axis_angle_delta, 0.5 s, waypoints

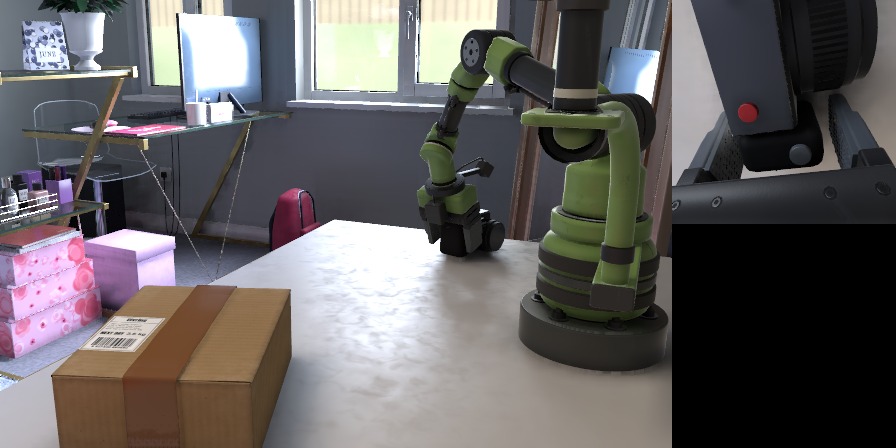R 264 -297 33, -11 -32 -94, -95 31 0, 71. Camera -56 885 369, 41 -88 -25, -90 -43 0

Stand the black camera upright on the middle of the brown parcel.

position: 0.1 0.1 0.5; rotation: -0.88 -0.48 -0.06 0.3; gripper: 4.1
